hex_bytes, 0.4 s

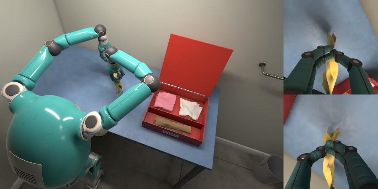R -96 870 777, 10 99 5, -90 11 -43, 0, tips 0 -9 144, 12 -4 144, -12 -1 146. L -183 869 970, 10 99 4, 90 -11 41, 0, tips 0 7 145, 12 -4 147, -12 -3 147. Base. Camera 1053, 6 79 61, 100 -7 0

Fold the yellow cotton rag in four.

89270A83F82A7FC7FEFFF8008008008008008008008008007798FD8477D67FC800FFF800800800800800800800800800800800800
